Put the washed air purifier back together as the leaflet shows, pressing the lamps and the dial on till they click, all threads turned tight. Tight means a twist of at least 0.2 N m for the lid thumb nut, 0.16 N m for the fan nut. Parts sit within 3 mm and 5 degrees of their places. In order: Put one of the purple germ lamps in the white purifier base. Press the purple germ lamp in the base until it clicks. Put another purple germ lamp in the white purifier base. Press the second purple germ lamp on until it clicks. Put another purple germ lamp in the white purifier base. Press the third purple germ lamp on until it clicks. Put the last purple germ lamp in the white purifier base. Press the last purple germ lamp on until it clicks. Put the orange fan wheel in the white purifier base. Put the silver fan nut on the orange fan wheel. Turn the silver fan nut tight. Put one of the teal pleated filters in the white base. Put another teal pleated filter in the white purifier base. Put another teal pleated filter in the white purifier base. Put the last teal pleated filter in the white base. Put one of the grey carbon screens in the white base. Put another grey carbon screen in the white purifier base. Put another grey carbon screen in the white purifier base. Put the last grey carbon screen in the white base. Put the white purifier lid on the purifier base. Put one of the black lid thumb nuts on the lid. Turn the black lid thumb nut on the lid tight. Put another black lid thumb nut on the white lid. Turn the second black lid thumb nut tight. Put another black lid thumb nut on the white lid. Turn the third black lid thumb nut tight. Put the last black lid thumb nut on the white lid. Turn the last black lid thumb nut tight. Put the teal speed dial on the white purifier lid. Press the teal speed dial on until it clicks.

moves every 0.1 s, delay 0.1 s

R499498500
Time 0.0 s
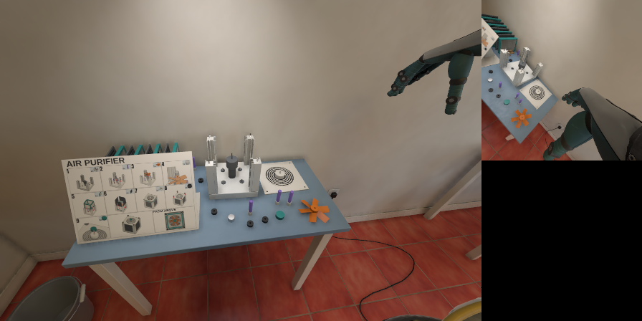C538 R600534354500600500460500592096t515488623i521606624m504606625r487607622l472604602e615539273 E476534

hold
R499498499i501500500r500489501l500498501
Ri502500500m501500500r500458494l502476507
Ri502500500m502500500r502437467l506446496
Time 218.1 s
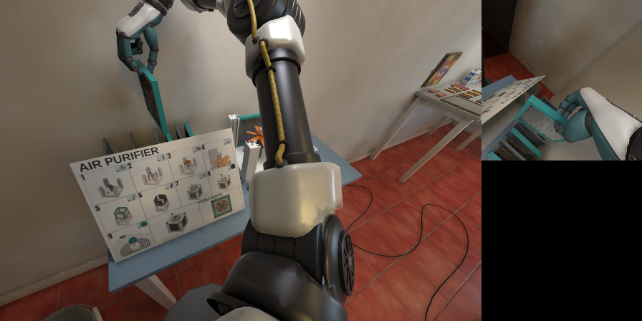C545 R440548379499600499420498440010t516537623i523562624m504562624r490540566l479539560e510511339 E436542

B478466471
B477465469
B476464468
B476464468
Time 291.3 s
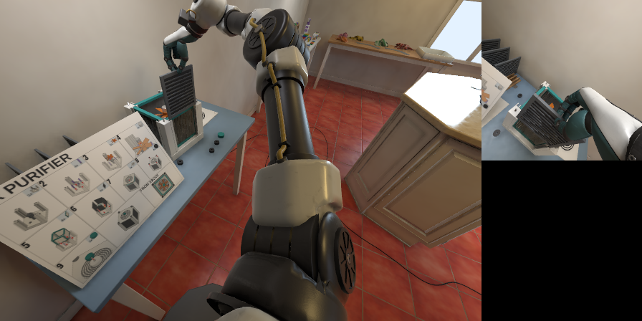C545 R450562419494600501406494533001t518542622i521560624m504557622r490540566l478539560e517522345 E436542

hold
R501498498
hold
hold
hold
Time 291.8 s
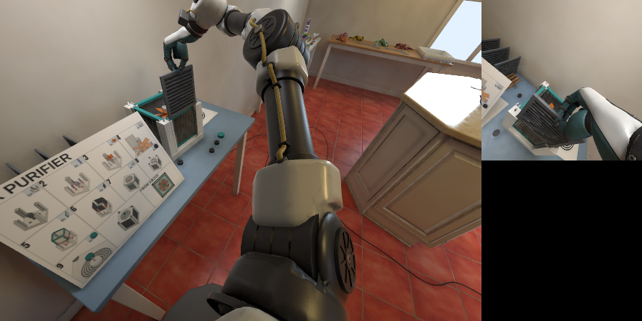C545 R450562419494600501406494533001t518542622i521560624m504557622r490540566l478539560e517522345 E436542

R501498497
R501500496
R502501496
R502502497
R501501497
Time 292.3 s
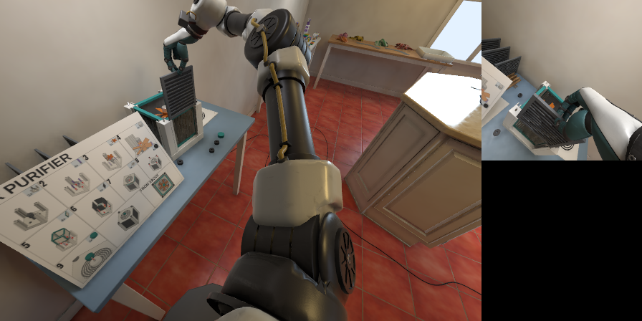C545 R450563419494600501406494533001t518542622i521560624m504557622r490540566l478539560e518522345 E436542

R500501497
R501498498
hold
hold
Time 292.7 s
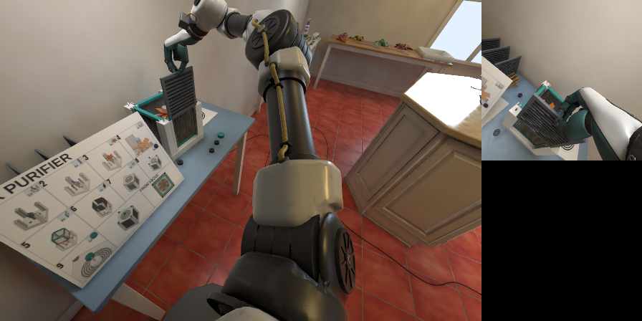C545 R450563419494600501406494533001t518542622i521560624m504557622r490540566l478539560e518523345 E436542

R501498497
hold
hold
R500498497
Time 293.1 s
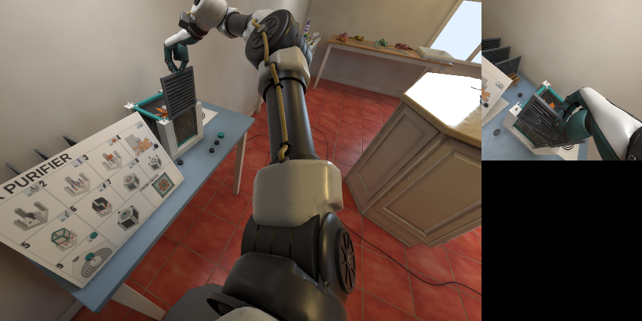C545 R450563419494600501406494533001t518542622i521560624m504557622r490540566l478539560e518523345 E436542

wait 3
R501495498
R501493498
hold
R501497497
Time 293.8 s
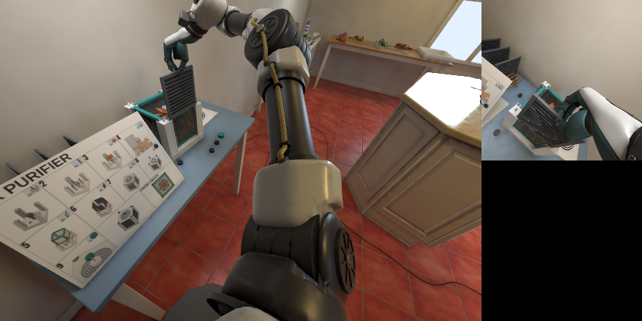C545 R450562419494600501406494533001t518542622i521560624m504557622r490540566l478539560e517522345 E436542

hold
hold
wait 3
R501498498
R501497499499500501500
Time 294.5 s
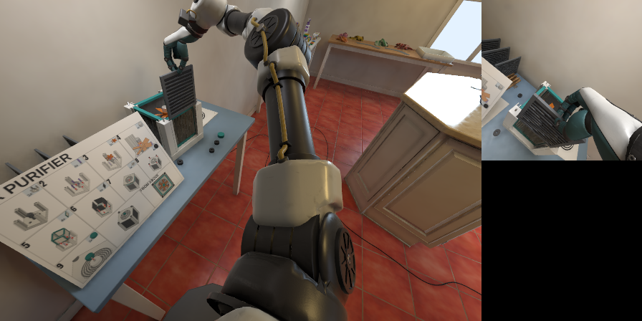C545 R450562419494600501406494533001t518542622i521560624m504557622r490540566l478539560e517522345 E436542

hold
hold
hold
hold
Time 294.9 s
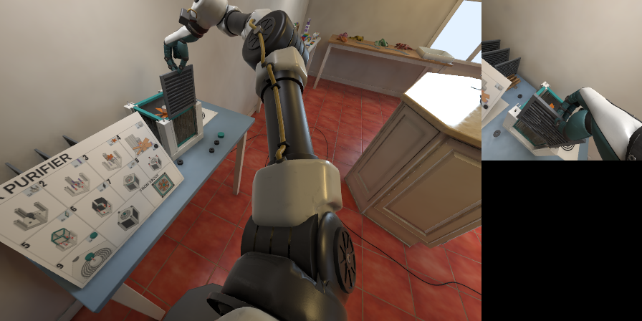C545 R450562419493600500406494533001t518542622i521560624m504557622r490540566l478539560e517523345 E436542

R501498497
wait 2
R500499497
R500500497
R500501497
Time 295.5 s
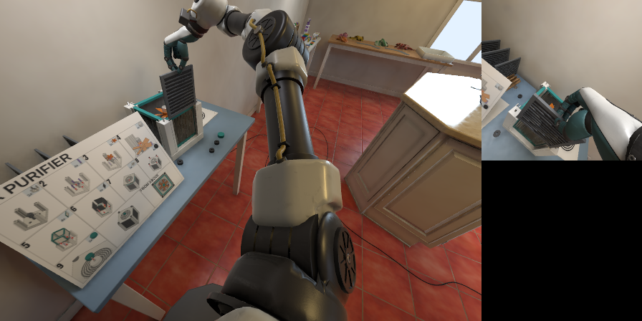C545 R450562419493600500406494533001t518542622i521560624m504557622r490540566l478539560e517523345 E436542

R500501498
R501501498
R501501497
R501501497
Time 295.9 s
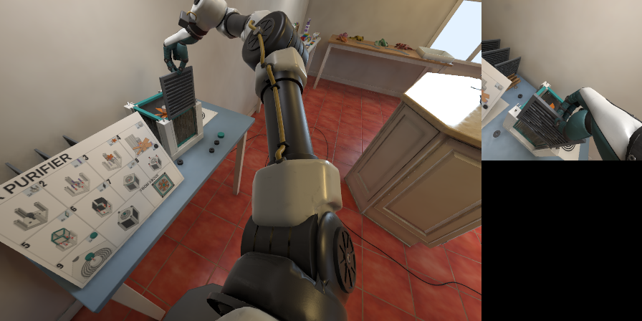C545 R450563419493600500406494533001t518542622i521560624m504557622r490540566l478539560e517523345 E436542

R501501497
R501501497
R501500497
R501499498
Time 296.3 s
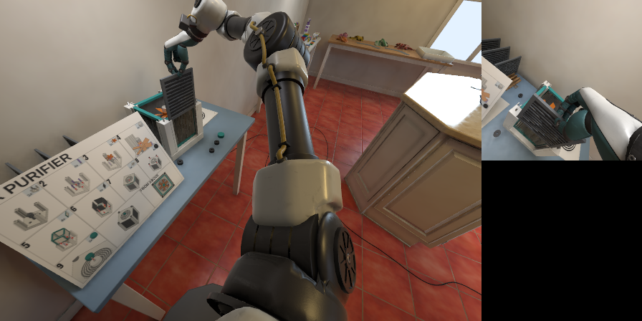C545 R450565419493600500406494533001t518542622i521560624m504557622r490540566l478539560e517523346 E436542

hold
R500498497
hold
R501498497
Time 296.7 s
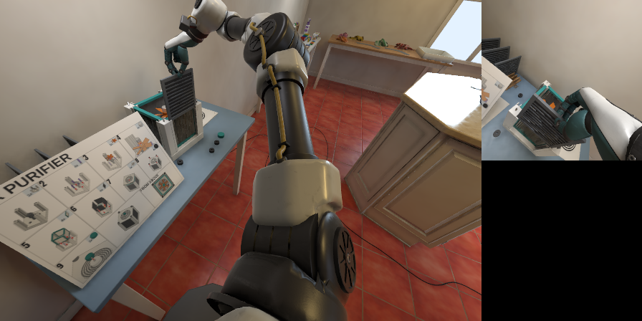C545 R450565419493600500406494533001t518542622i521560624m504557622r490540566l478539560e517524346 E436542

hold
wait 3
R501503497
R501510497
R501521498
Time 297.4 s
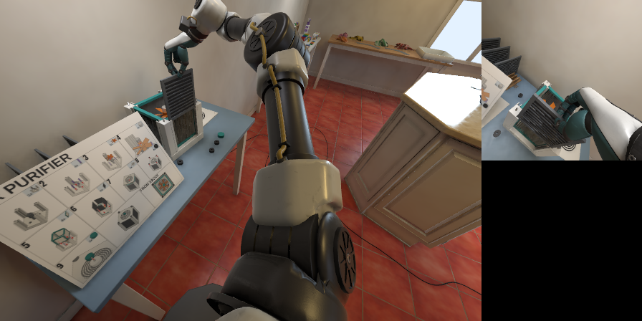C545 R450566419493600500406494533001t518542622i521560624m504557622r490540566l478539560e518524346 E436542

R501531498
R501536498
R501538497
R502538497
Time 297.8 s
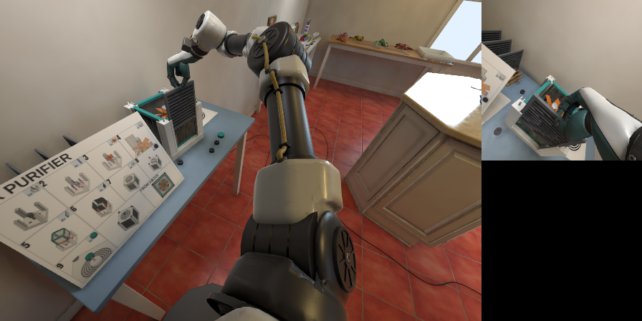C545 R450579419493600500406494533001t518542622i521560624m504557622r490540566l478539560e520527347 E436542

R502536498
R501530498
R501523497
R501515497
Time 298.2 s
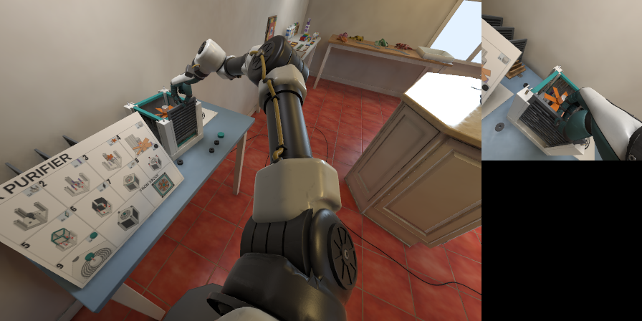C545 R450595419493600500406494533001t518542622i521560624m504557622r490540566l478539560e520532348 E436542

R501509498
R501503498
hold
Ri500495499
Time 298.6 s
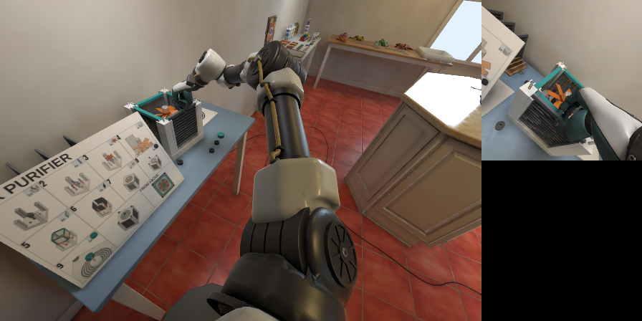C545 R450600419493600500406493533001t518542622i521560624m504557622r490540566l478539560e520534349 E436542

hold
Rt501511496i500496499m500496498
Rt500504498i500498499m500499499
Rt500499500i500501500m500501500
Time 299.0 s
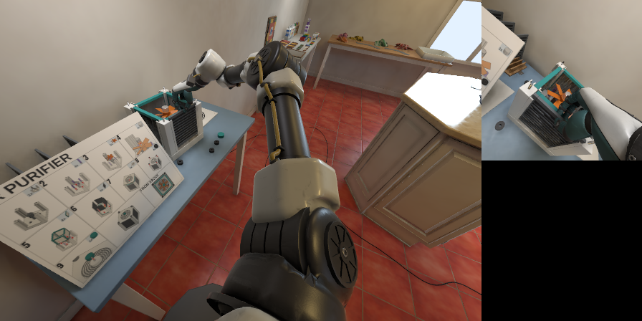C545 R450600419493600500406493533002t518542622i522560624m504557622r490540566l478539560e520534349 E436542

Rt500499500m500501500
R501499497
R501494497
R501486497500499499500m500499500
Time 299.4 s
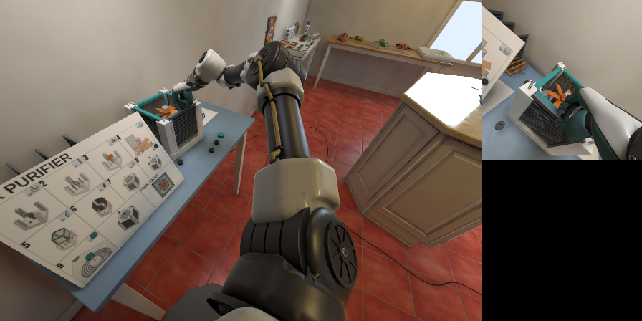C545 R450600419493600500406493533005t518540622i521560624m504558622r490540566l478539560e520534349 E436542

R500474495500496499500m500498500
R500466490500492500500t499495501i501500500m501501501
R501470482500488499500t498493502i501500501m501503502
R501478477500484498500t498492502i501501501m502505502
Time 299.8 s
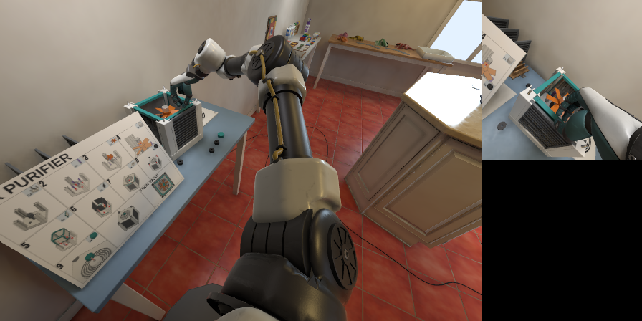C545 R450591417494600500404494527005t518539622i522561624m504557622r490540566l478539560e520531348 E436542

R501482474500482498500t498495501i501501501m501504502
R500483474500482499500t499497500i501501500
R500483474500483499500t499498500i501501500
R500483473501482498500
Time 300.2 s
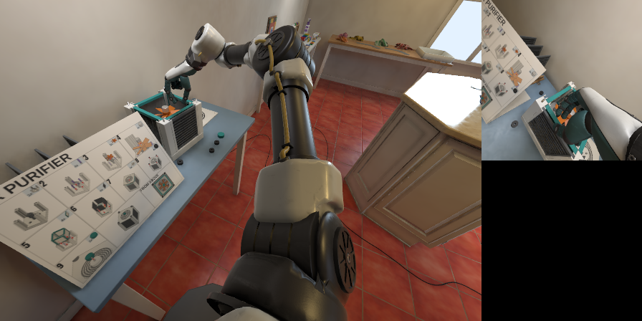C545 R450584408496600499400496503016t516532624i523562625m506563625r490540566l478539560e522527347 E436542

R500483473501482498500
R500484474500483499500
R500485476500484499500
R501487479500486499500
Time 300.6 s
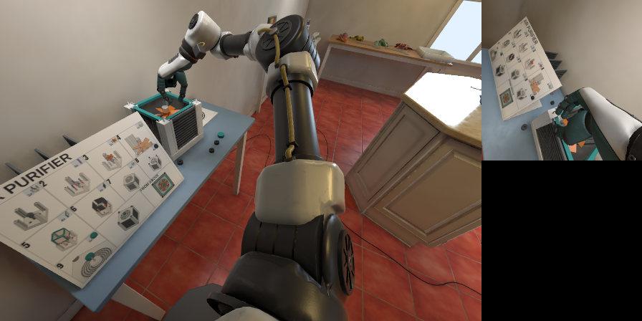C545 R449577397499600499403499476017t515531624i524563625m506563625r490540566l478539560e523523346 E436542

R501491486500489499500
R501494492500493499500
R500497496
hold
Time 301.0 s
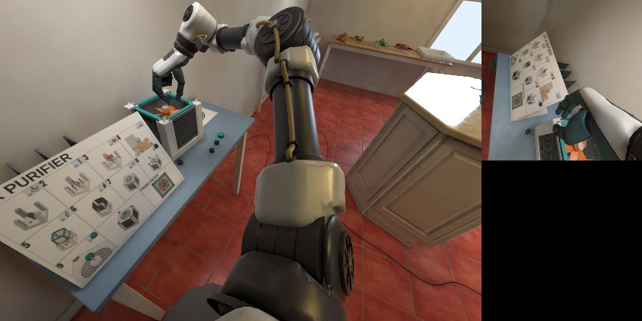C545 R450574392500600500408500460017t515531624i524563625m506563625r490540566l478539560e521521345 E436542

hold
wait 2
R501498498
B500499506
B500496517
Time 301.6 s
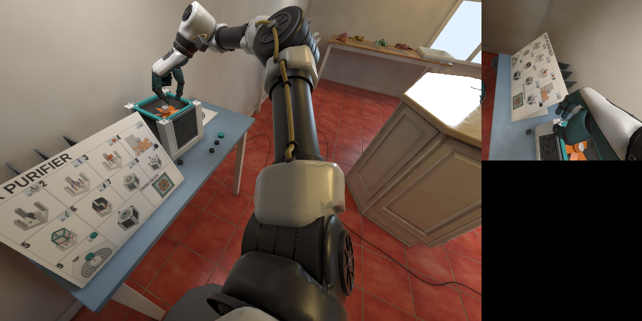C545 R449574391500600500408500460017t515531624i524563625m506563625r490540566l478539560e521521345 E436542

B501494530
B501491541
B501489550
B502487559
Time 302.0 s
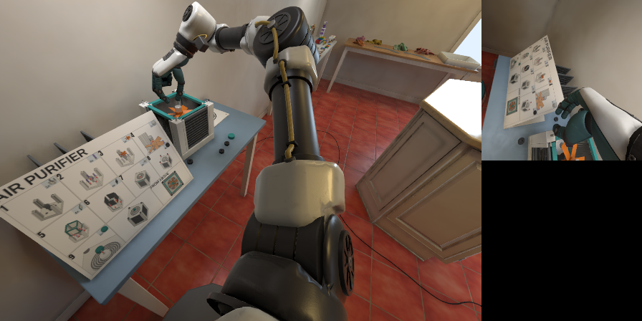C545 R449574392500600500408500460017t515531624i524563625m506563625r490540566l478539560e521521345 E436542

B502487566
B502486571
B502484575
B502484576
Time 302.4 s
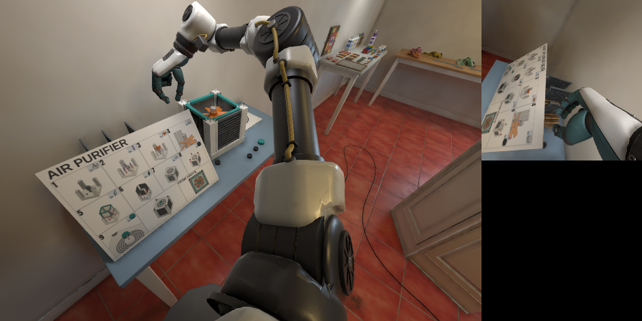C545 R449574391500600499408500460017t515531624i524563625m506563625r490540566l478539560e521521345 E436542

B502484575
B502485573
B502486568
B502487561
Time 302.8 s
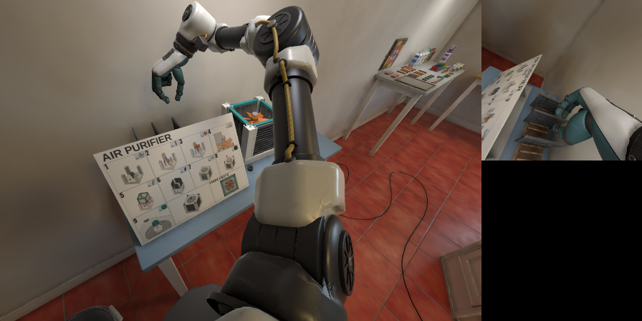C545 R449574391500600499408500460017t515531624i524563625m506563625r490540566l478539560e521521344 E436542

B502489553
B501491543
B501493533
B500496521
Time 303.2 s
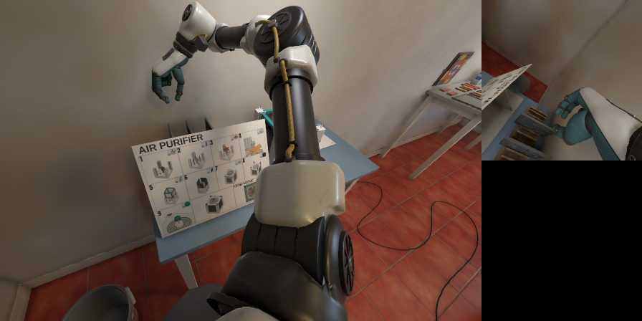C545 R450574391501600499408500460017t515531624i524563625m506563625r490540566l478539560e521521344 E436542

B500498509
hold
hold
hold
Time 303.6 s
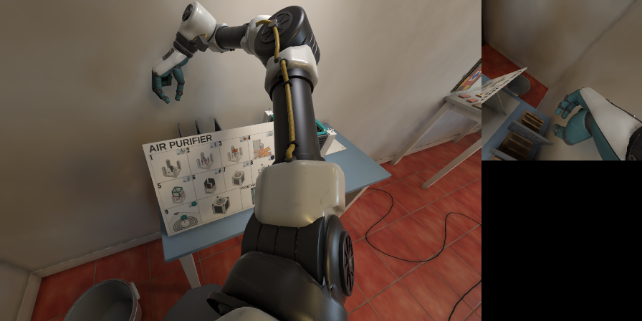C545 R450573391500600500408500460017t515531624i524563625m506563625r490540566l478539560e521521345 E436542

hold
hold
hold
R502505498t500499500i500501500m501501500
R503514499
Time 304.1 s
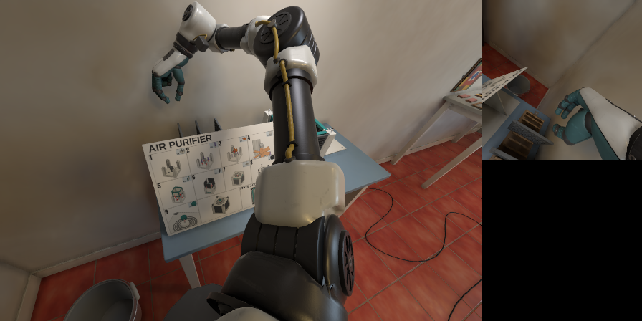C545 R450574391500600500408500460017t515531624i524563625m506563625r490540566l478539560e521521345 E436542

R504528500m500501500
R505538501
R506543501
R506541500501501501500
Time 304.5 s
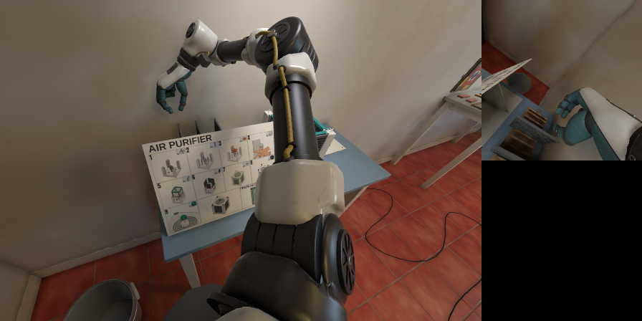C545 R451585392501600499408500460019t515530624i524564625m506564625r490540566l478539560e522526346 E436542

R504530499
R503518498
R501507498
hold
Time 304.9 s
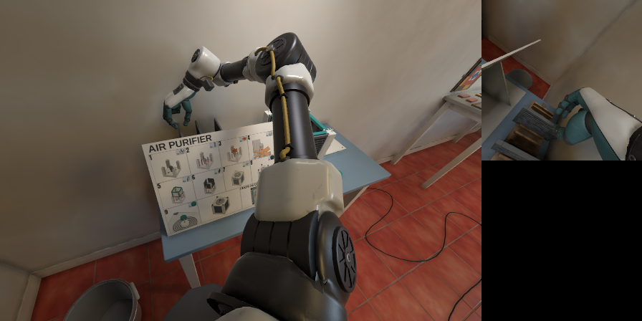C545 R452600393500600500408500461019t515530624i524564625m506564625r490540566l478539560e524531348 E436542

hold
R501498498
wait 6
R500497499
hold
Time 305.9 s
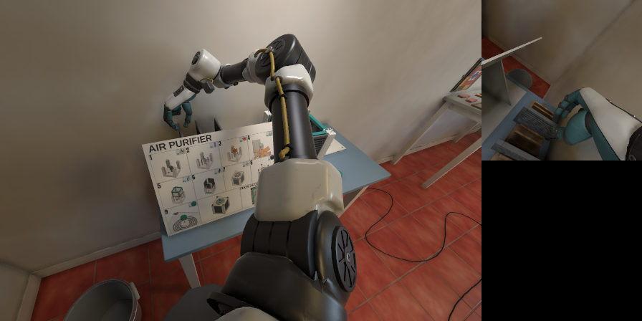C545 R452600393500600500408500461019t515530624i524564625m506564625r490540566l478539560e524531348 E436542

hold
hold
R499502497
R498508497
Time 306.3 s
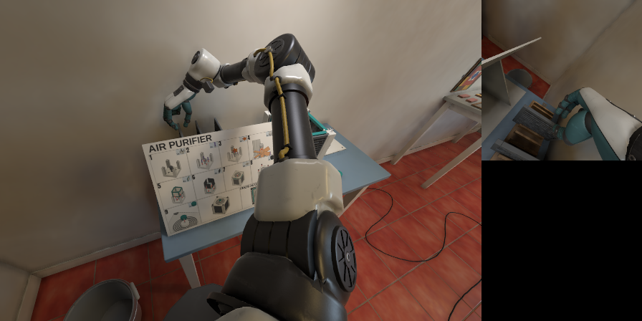C545 R452600393500600500408500461019t515530624i524564625m506564625r490540566l478539560e523531348 E436542

R497515497
R496519497
R498517498
R500511498
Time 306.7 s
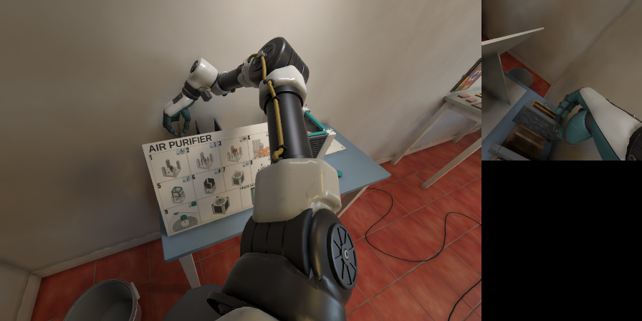C545 R450608392500600500408500461019t515530624i524564625m506564625r490540566l478539560e521533349 E436542

R501504498
hold
hold
hold
Rt500508500i498494499m499493497
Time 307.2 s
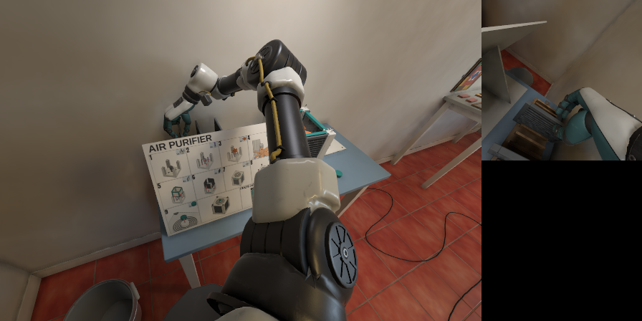C545 R450610392500600500408500461019t515530624i524564625m506564625r490540566l478539560e520534349 E436542

Rt502514497i498493498
Rt502515496i498493498m499493497
Rt503515495i499493498m499493497
Rt502516493i499493497m499493496
